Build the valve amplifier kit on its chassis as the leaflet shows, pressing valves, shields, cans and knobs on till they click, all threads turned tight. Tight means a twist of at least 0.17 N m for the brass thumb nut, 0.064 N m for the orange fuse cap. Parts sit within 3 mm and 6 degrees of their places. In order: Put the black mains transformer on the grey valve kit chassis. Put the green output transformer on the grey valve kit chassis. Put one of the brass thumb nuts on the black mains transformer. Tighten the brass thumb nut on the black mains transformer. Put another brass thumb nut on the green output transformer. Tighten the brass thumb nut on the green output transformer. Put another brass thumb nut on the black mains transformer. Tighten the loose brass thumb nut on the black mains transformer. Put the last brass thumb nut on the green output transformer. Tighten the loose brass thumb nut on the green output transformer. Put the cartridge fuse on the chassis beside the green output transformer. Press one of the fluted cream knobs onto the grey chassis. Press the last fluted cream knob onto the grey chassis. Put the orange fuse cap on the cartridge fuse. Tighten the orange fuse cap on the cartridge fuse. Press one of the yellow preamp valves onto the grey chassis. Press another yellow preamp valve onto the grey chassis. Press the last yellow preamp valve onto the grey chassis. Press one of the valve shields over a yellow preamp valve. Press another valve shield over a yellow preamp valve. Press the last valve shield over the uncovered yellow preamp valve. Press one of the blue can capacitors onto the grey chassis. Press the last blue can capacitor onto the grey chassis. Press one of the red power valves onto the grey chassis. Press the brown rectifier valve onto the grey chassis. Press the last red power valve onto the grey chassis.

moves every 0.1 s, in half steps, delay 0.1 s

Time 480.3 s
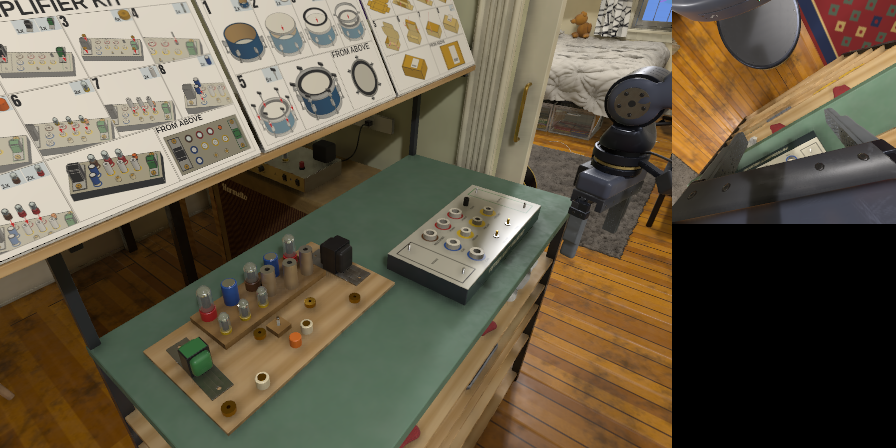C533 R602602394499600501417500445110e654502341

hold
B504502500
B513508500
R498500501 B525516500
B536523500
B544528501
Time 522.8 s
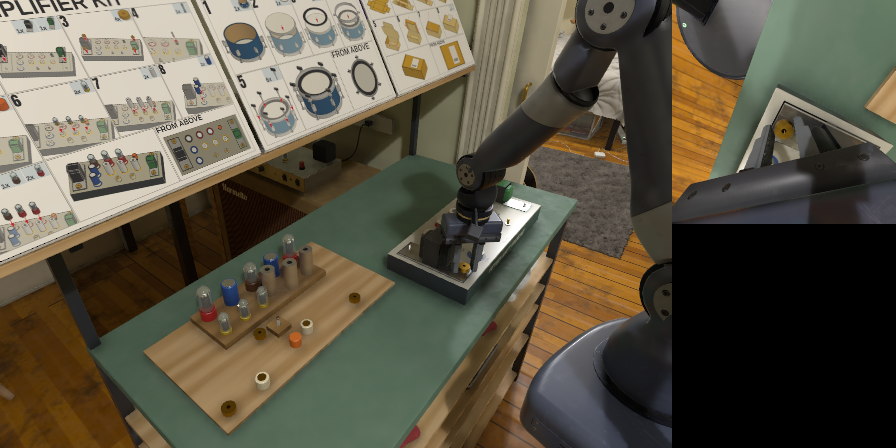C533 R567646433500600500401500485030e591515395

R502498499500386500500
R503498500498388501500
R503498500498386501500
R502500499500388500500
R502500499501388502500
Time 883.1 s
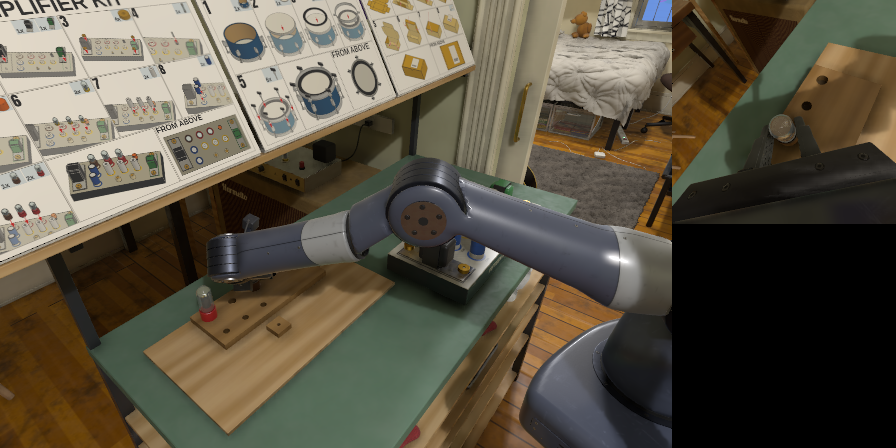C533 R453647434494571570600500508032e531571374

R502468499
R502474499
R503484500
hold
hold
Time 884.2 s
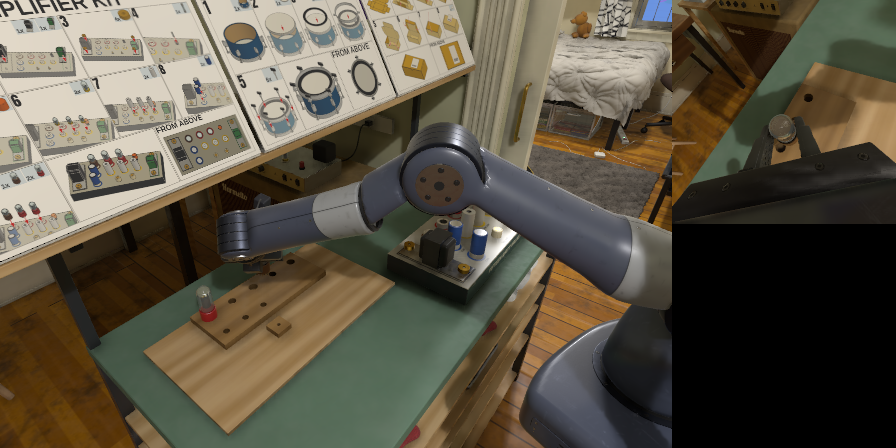C533 R465635438499571571600501500032e539552377

R634466545502538499500
R635474544502542499500
R635476544502544499500
R638478544500544500500
R637480542500544500500
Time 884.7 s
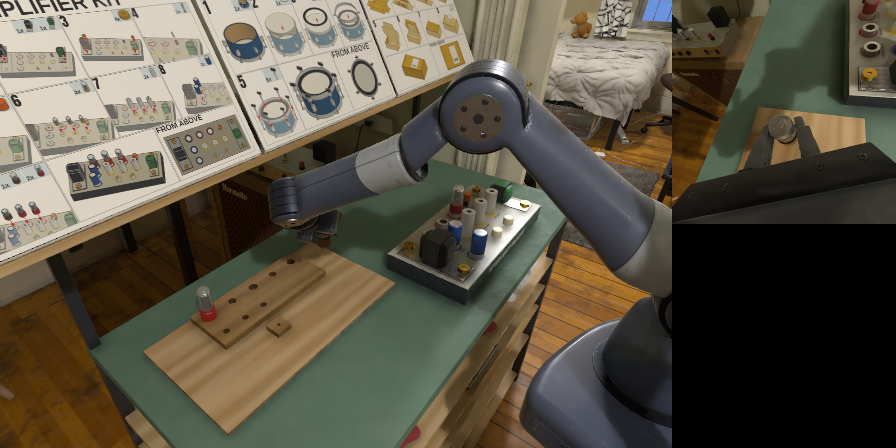C533 R496628449522570568595501468032e548540382

R637482542499544498500
R635484544499544498500
R635486544500542500500
R635492541500542500500
R627504537500540500500
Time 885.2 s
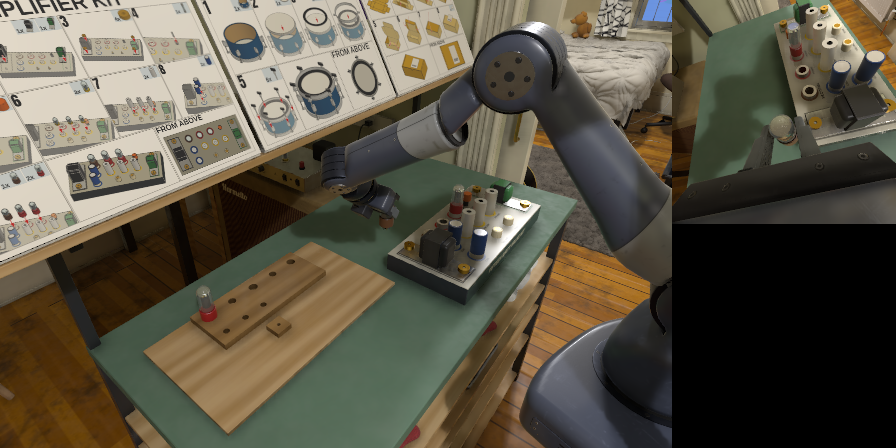C533 R532624460546571554575501434032e561531391

R612518534498536501500
R576534523498524501500
R543540511500514500500
R517530504
R506514501
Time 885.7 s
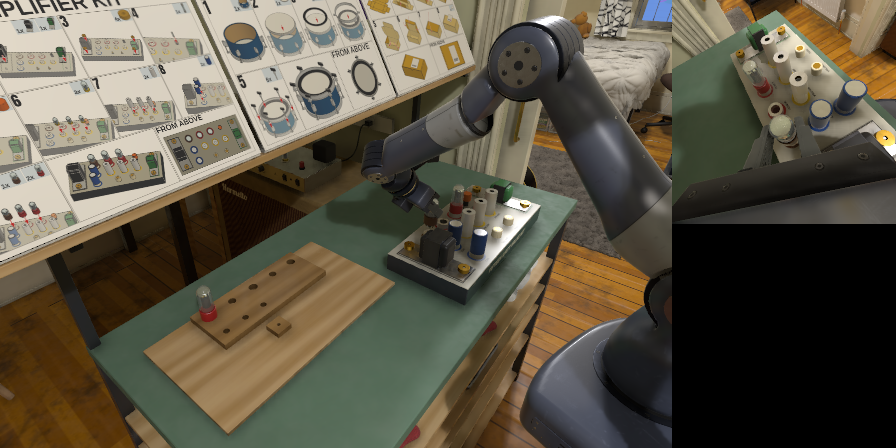C533 R557631468558571539555500416032e568532401

R502502499
hold
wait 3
R500500500
R500504503
R501508502
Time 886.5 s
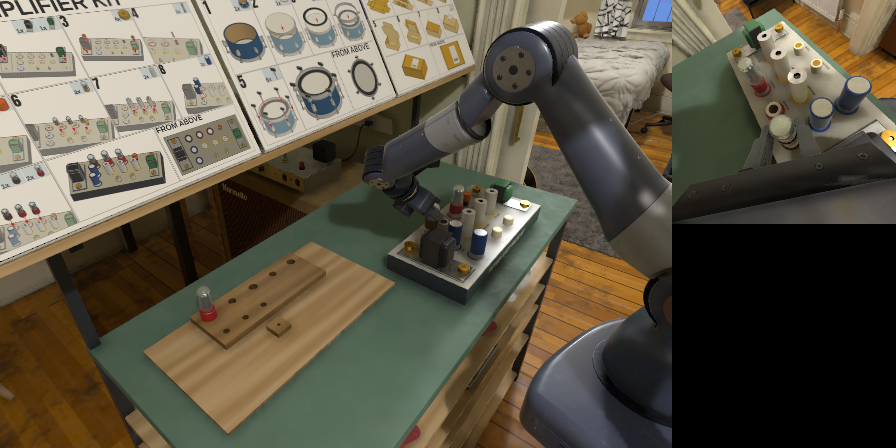C533 R557633468559571538554500416032e567534402

R503508500
R502508499
R502510499
R502510499
R502510499
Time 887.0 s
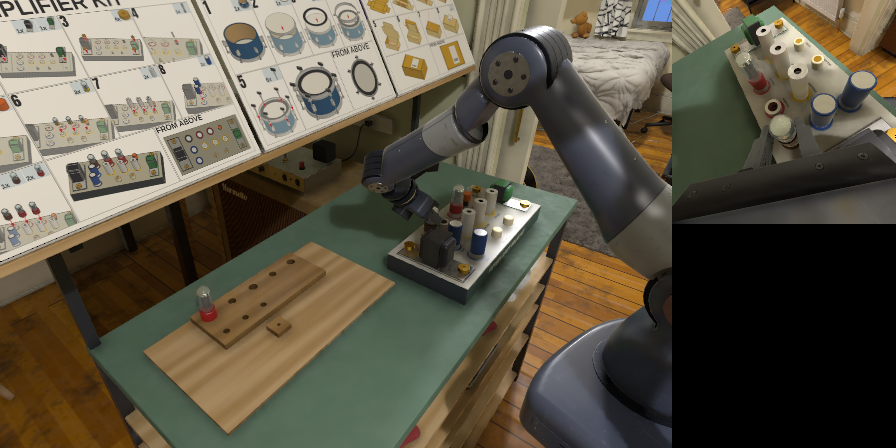C533 R557635469559571538554500416032e566535403

R502510499
R502510499
R502510499
R502516499
R502520499
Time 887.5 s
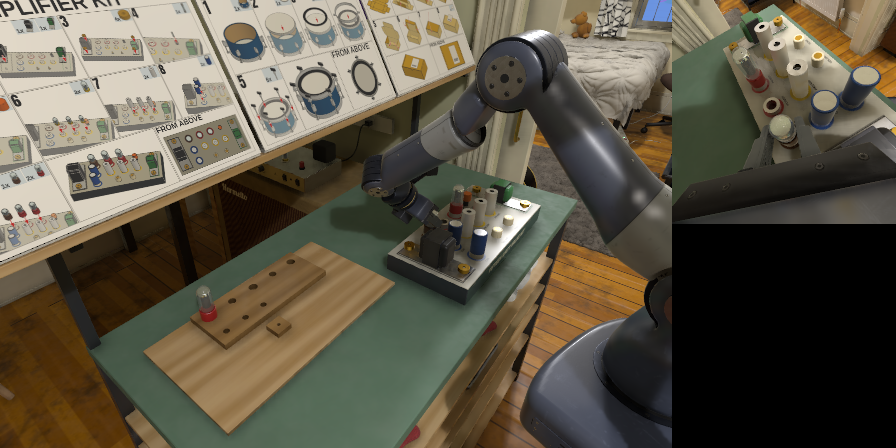C533 R557637468559571539554501416032e565537404

R502526499
R500498500498500501500
hold
hold
hold
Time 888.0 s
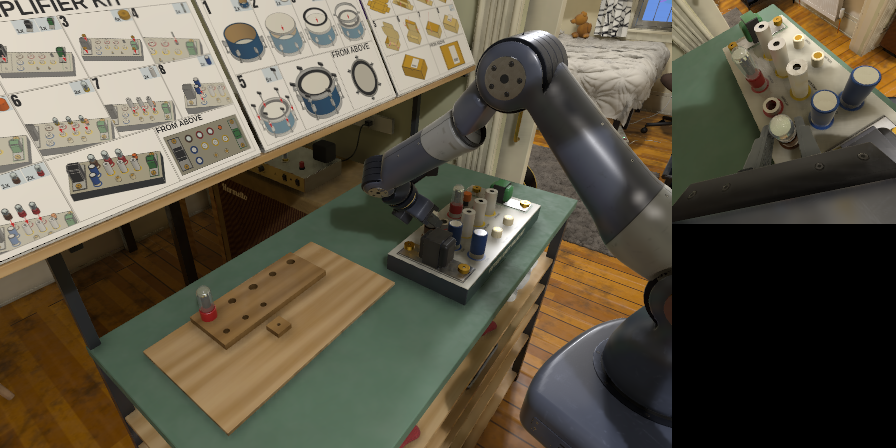C533 R557637469559571539554500416032e565537404

hold
hold
R500496500
R500494500
hold
hold
R502498499
hold
hold
hold
R502498499500500500512
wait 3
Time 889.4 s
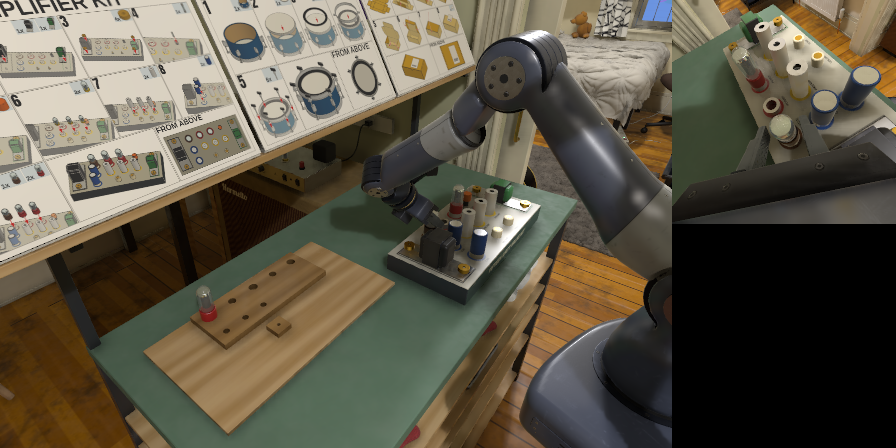C533 R557637469559571539554500416044e565537404

R500496497
R492486494
R480478488498498501500
R465476483500490500500
R444480476502480499500
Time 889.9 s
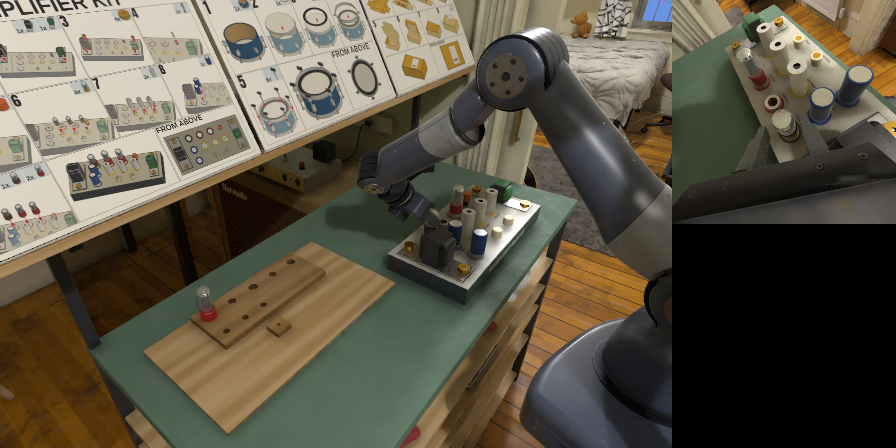C533 R553634467558571539555500417044e565535402

R414482465503470497500
R392484458503460497500
R382486455503452497500
R377488452503448497500
R375492450503446497500
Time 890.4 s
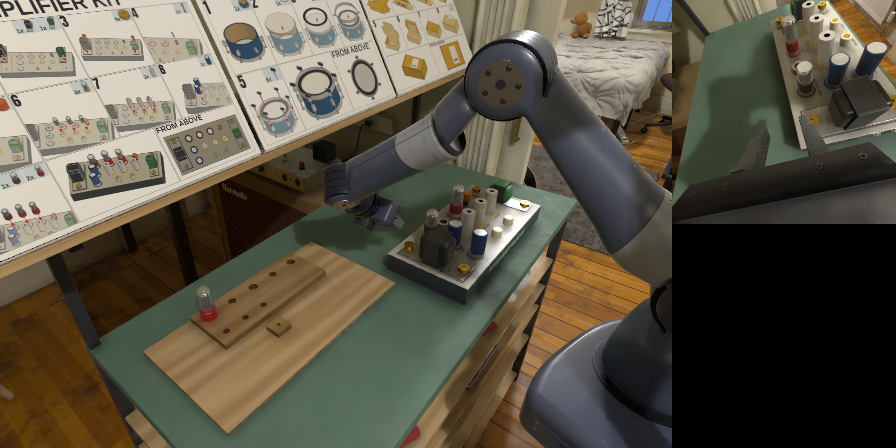C533 R527630457543568559581500441044e557535391

R374494449503444500500
R376494448501444502500
R373496442501440502500
R376500439501438502500
R375502435498434501500
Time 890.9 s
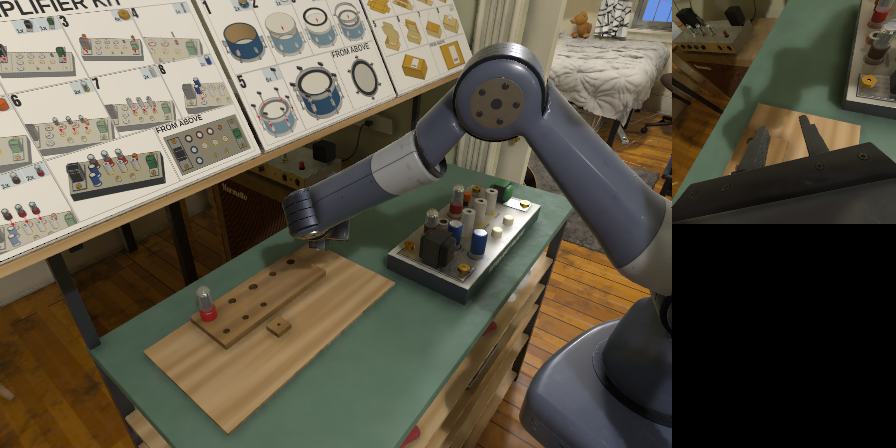C533 R492629442507567574600500490044e550536378

R380502434497434500500
R380502431497432500500
R379506427496430501500
R382506424494428499500
R388508422494428499500
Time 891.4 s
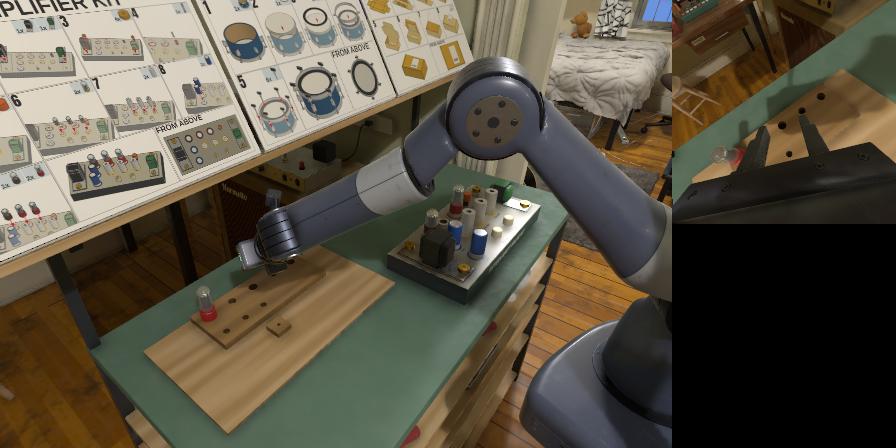C533 R458630423463568563586500551044e546538371

R401506429494434499500
R425506445496448498500
R453502466497464500500
R480500483
R497498497
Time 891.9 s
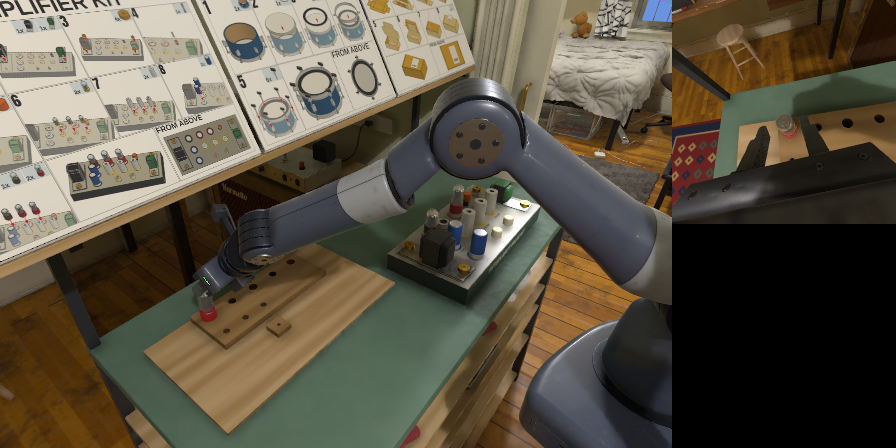C533 R437632408440571538553500585044e541544370

hold
R504498502500500500500
hold
R503500503
R499510506
R497522505
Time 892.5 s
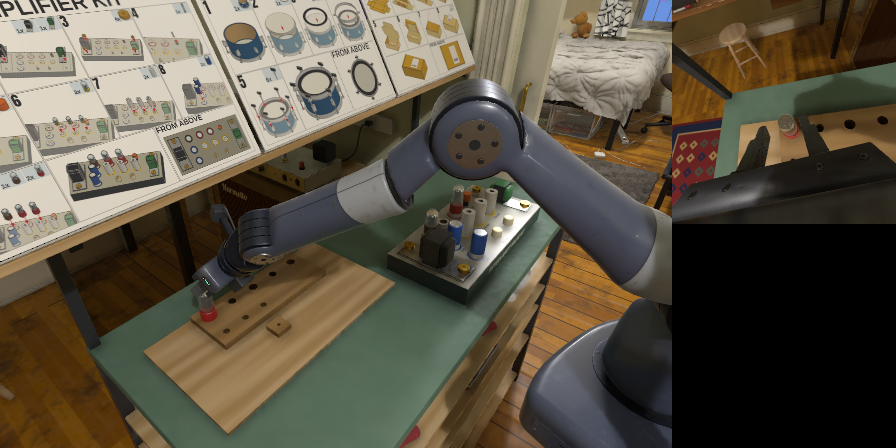C533 R437633408440571538553500585044e541544371

R492530506
R491534508
R491534508
R491532508
R492526506
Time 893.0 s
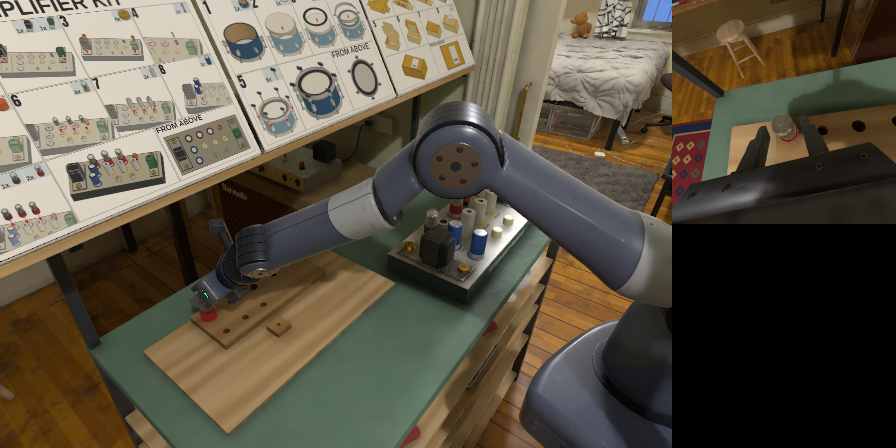C533 R434642410440571538553500585044e538551372

R495518504
hold
hold
hold
R502498499500500500475
hold
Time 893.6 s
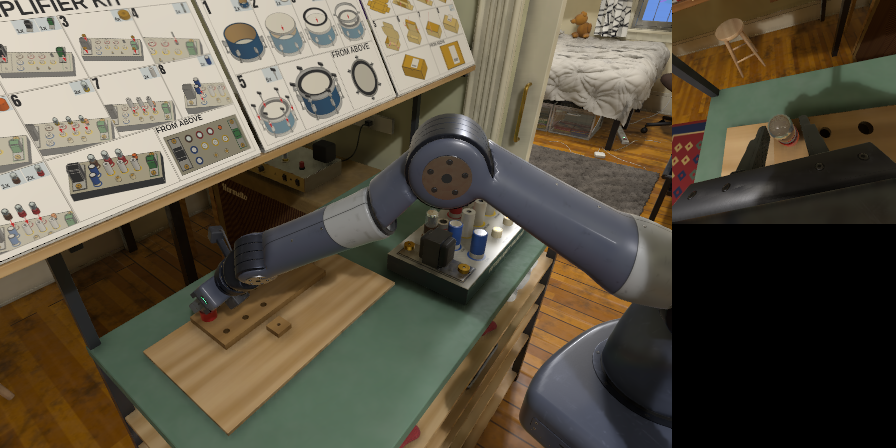C533 R433645411440571538553500585044e536555373

hold
hold
hold
R503488500
R503478500
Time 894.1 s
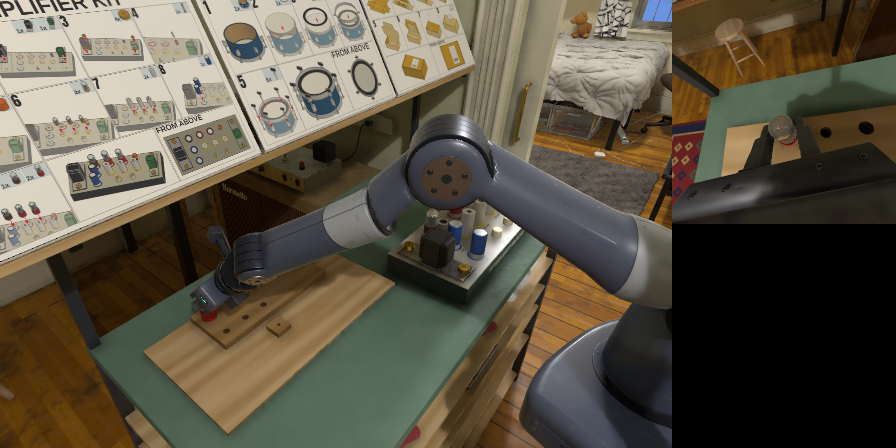C533 R433645411440571538553500585031e536555373

R503468500
R503466500
R503476500
R503490497
R502496499
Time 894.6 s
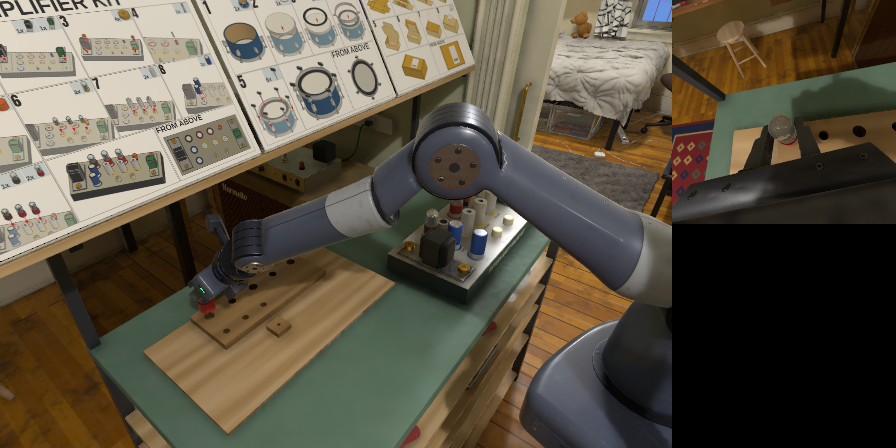C533 R433639411440571538553500585031e538552373

hold
R504496502
R515488511503504503500
R529474528505508506500
R553468555508516509500
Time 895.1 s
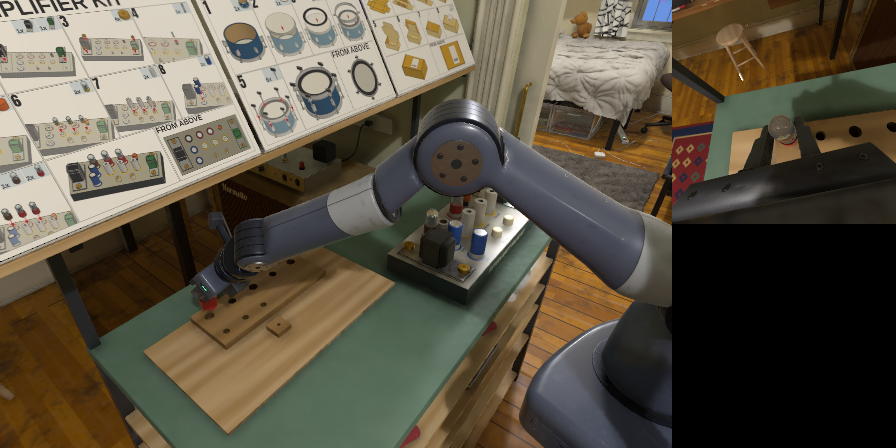C533 R435637413440570540555500584031e538551373

R575468578510524512500
R593472589512528514500
R600472591510532512500
R606474589510534512500
R606476586511534509500
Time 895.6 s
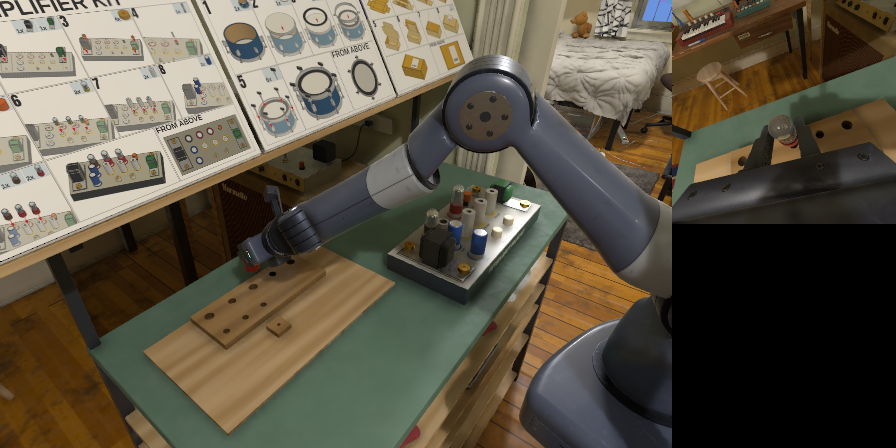C533 R457630434445559559573500568031e547539378

R609480584511532507500
R615480581509534505500
R618480576507536505500
R622480575504536502500
R623482567502536499500
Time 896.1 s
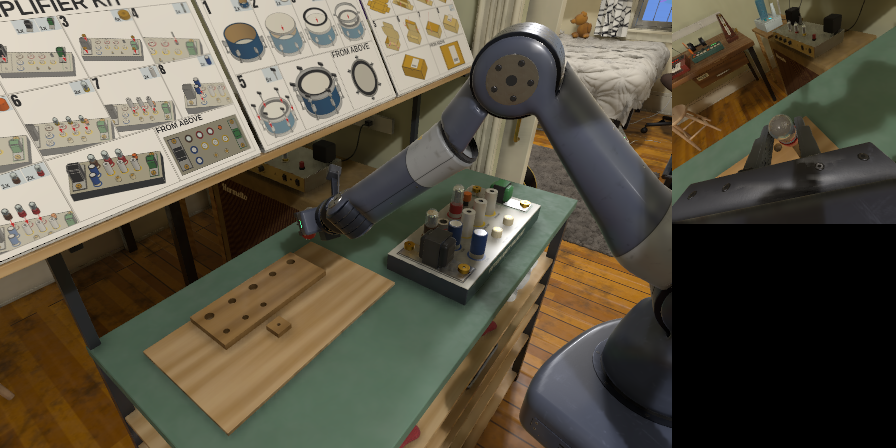C533 R487625456463551577590501543031e556531384

R627482561499536498500
R630484556496536498500
R633484553493536498500
R632488546490536498500
R637490542486538499500
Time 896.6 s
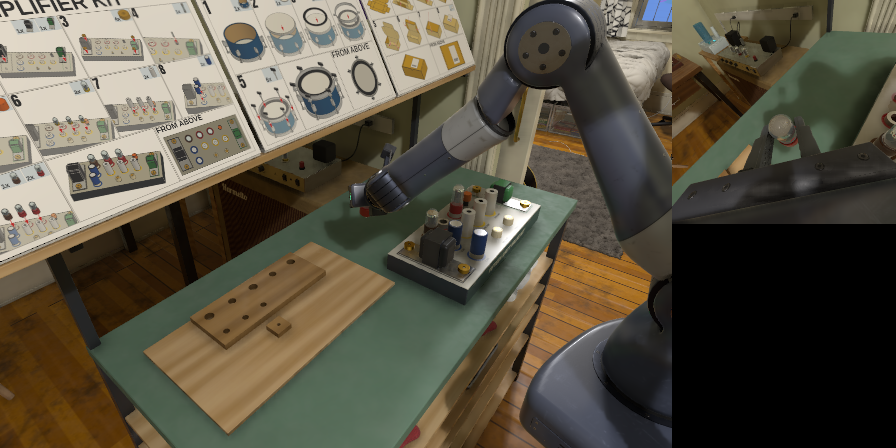C533 R521621472490555583599500511031e568524390

R636496535484538500500
R636500532484538500500
R632512528483536501500
R619524521481532503500
R588534512487524503500
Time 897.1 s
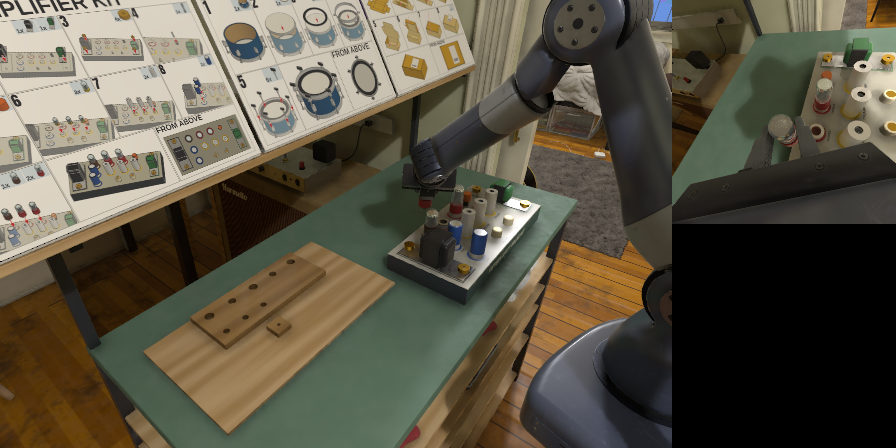C533 R557622481516567573598500478031e581519395

R552540506491514502500
R523532502496506501500
R508516501
R502504499
hold
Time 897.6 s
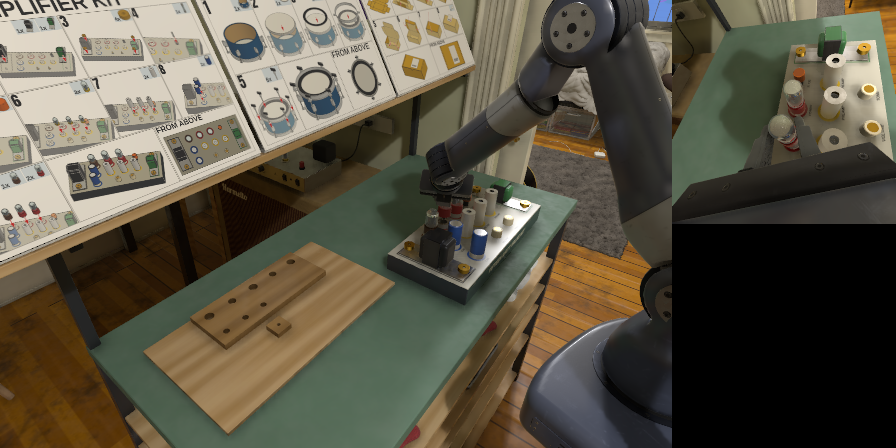C533 R567630482522571567595500469031e584521400

hold
hold
hold
hold
R500500497
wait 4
R503502497
R503504497
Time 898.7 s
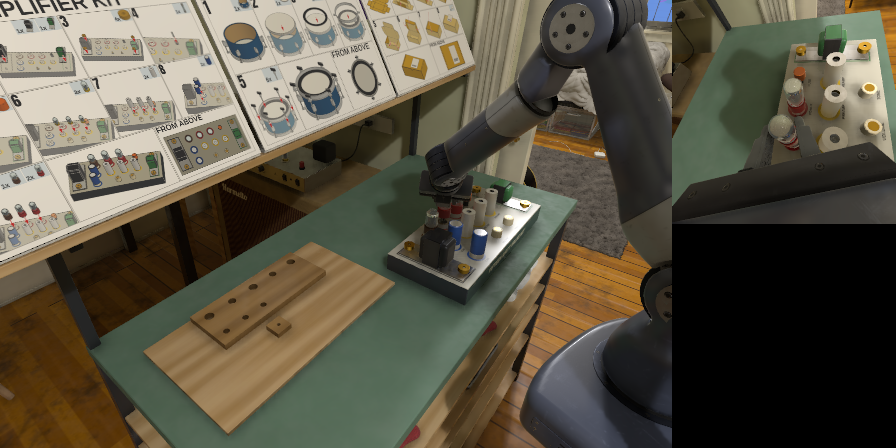C533 R566630482522571567595500469031e584522401

R503506497
R502508499
R502510499
R502510499
R502510499
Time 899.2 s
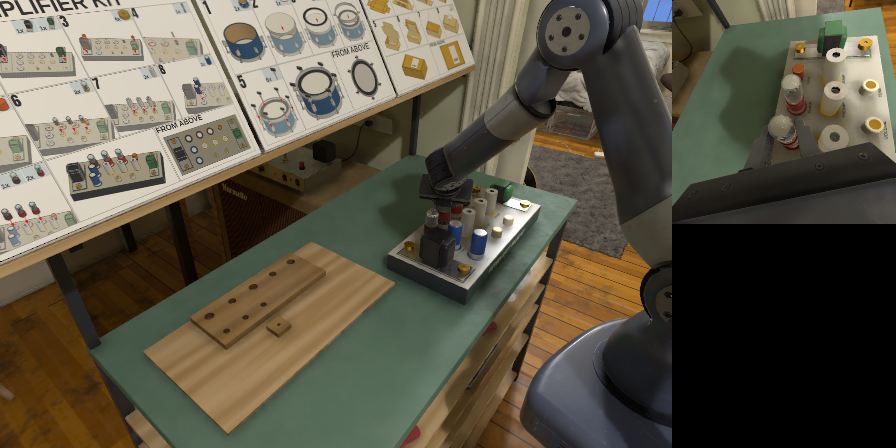C533 R567633482522571567595500469031e583523402

R502510499
R502510499
R502510499
R502514499
R502518499
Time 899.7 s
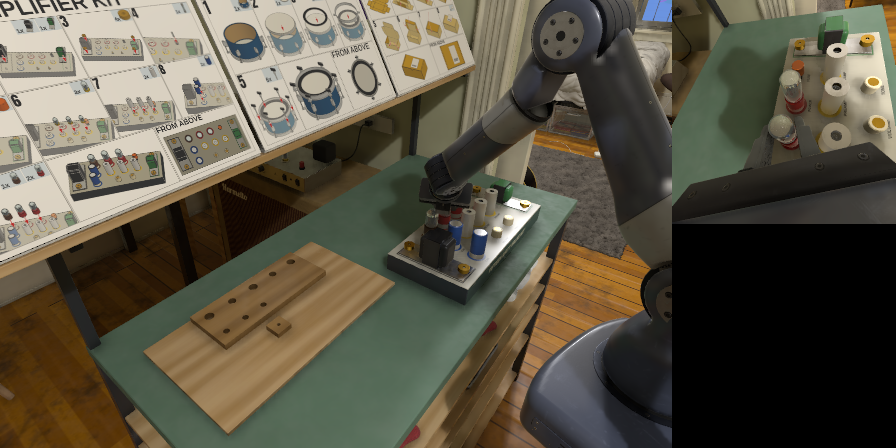C533 R567635482522570568595500469031e582524403

R502524499
R500528500
R500500500498500501500
hold
hold
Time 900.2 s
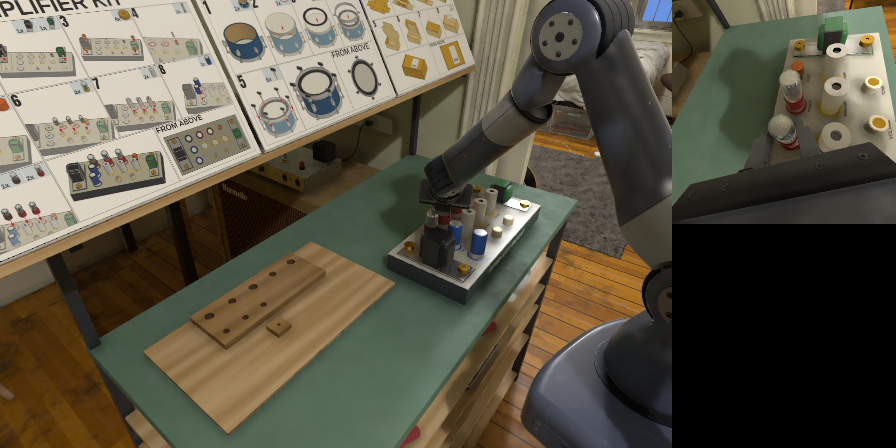C533 R567635482522570568595501469031e582524403

R500500500500500500500
hold
hold
R499496498498500501500
R499494498
hold
hold
R502498499500500500500
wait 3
R502498499500500500519
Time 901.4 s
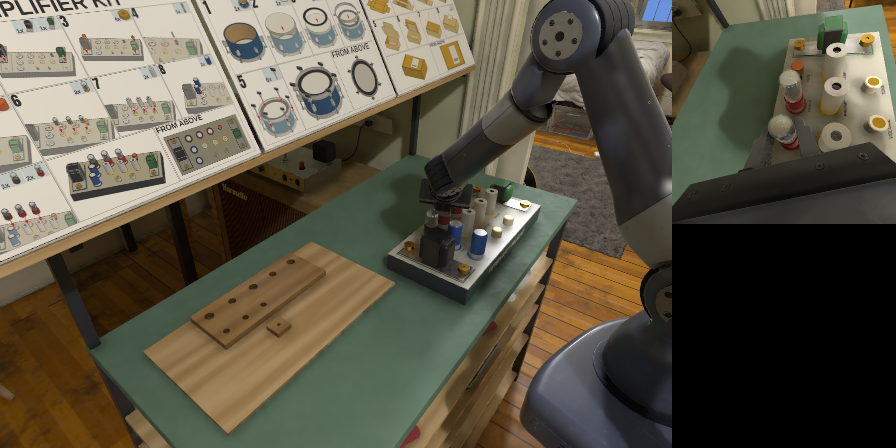C533 R567635482522570568595500469031e582524403

hold
hold
hold
R500494497
R499484493
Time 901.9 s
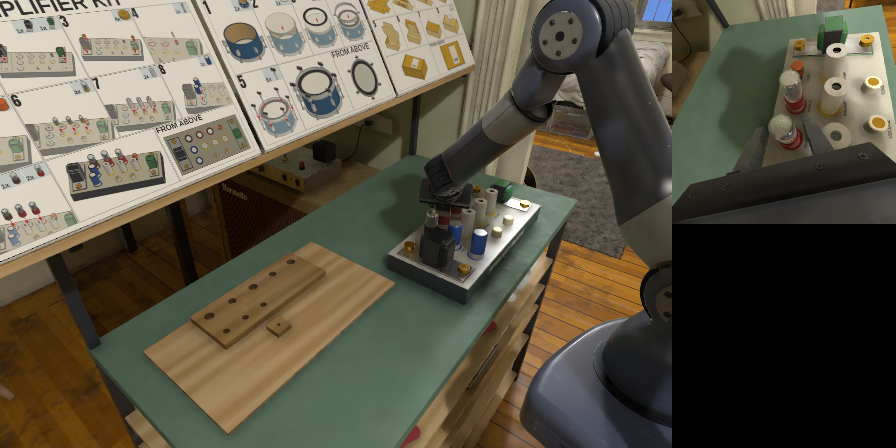C533 R567634482522570568595500469050e582524402

R496470485494500499500
R489460475485500504500
R492448465475500508500
R504434461465502511500
R516428460459502513500
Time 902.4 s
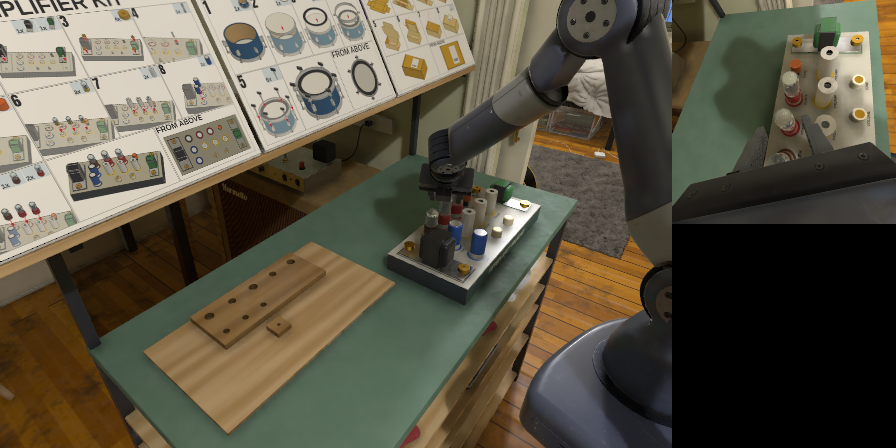C533 R565625476519579558595499469050e586518396

R524436470462500514500
R526454481469498510500
R518476493
R509492498494500502500
R502498499
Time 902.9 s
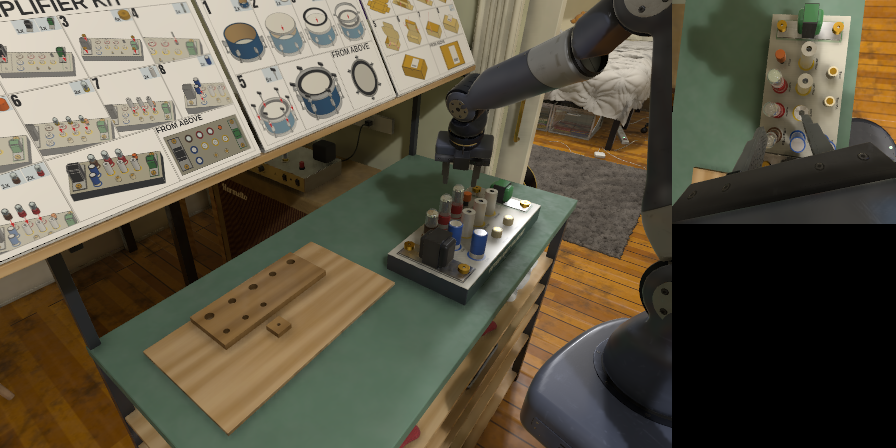C533 R570612470512592537595500469050e597510388

hold
hold
hold
hold
hold
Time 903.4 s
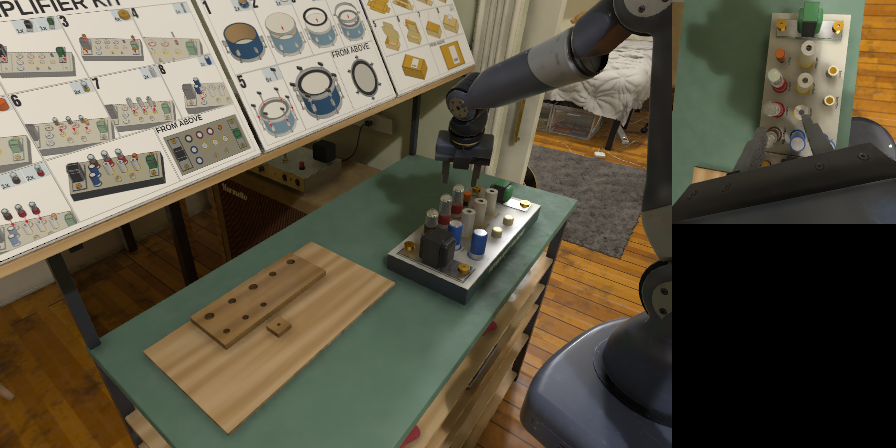C533 R570612470512593536595500469050e597510388

hold
hold
hold
hold
hold
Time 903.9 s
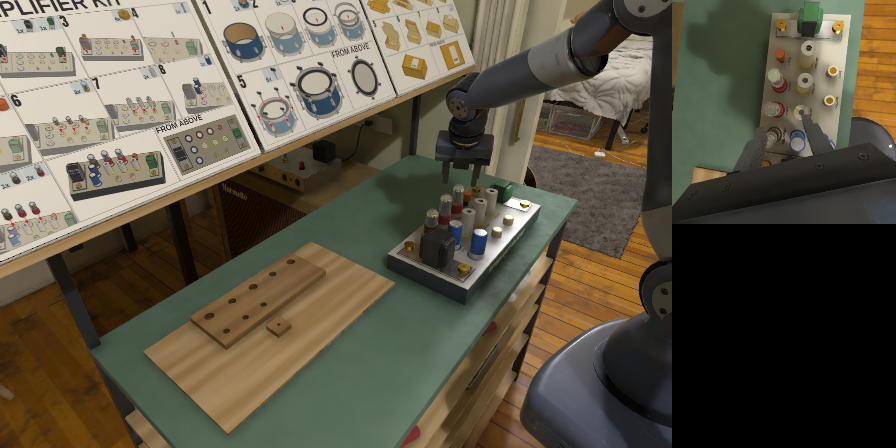C533 R570612470512593536595500469050e597510388

done
